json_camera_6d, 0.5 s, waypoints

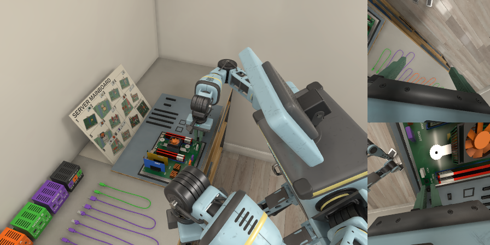R 70 72 1202, -1 72 69, -94 -23 23, 11. L 7 282 642, 0 72 69, 18 68 -71, 110. Base. Camera 947, 0 -72 -69
{"right": {"position": [0.070, 0.072, 1.202], "rotation": [-0.328, 0.655, -0.681, -0.945, -0.232, 0.232], "gripper": 0.011}, "left": {"position": [0.007, 0.282, 0.642], "rotation": [0.983, -0.125, 0.136, 0.184, 0.680, -0.710], "gripper": 0.110}, "base": [0.000, 0.000, 0.000]}

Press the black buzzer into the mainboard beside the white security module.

{"right": {"position": [0.069, 0.085, 1.199], "rotation": [-0.321, 0.655, -0.684, -0.947, -0.226, 0.229], "gripper": 0.000}, "left": {"position": [0.007, 0.282, 0.643], "rotation": [0.983, -0.124, 0.137, 0.185, 0.680, -0.709], "gripper": 0.110}, "base": [0.000, 0.000, 0.000]}
